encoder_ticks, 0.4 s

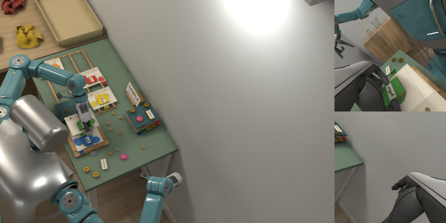R joints 120 93 -88 125 -103 75 -142, 468 -413 175, 0 0 -100, 100 -9 0, 72, tips 15 -12 123, 16 106 124, 6 44 74. L joints 98 48 -80 118 111 -67 -39, 411 102 101, -2 1 -100, 26 97 0, 23, tips 17 -20 107, 17 -72 107, 6 -44 63. Torso joints 173. Base. Camera -115 -720 1665, 47 33 -82, 70 -70 12
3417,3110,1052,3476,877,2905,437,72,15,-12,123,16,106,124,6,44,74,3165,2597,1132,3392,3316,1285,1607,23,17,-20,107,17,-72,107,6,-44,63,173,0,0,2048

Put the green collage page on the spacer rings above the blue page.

3417,3110,1052,3476,877,2904,436,71,15,-12,123,16,106,124,6,44,74,3155,2522,1116,3397,3261,1319,1676,8,17,-32,103,19,-62,103,6,-44,63,173,0,0,2048
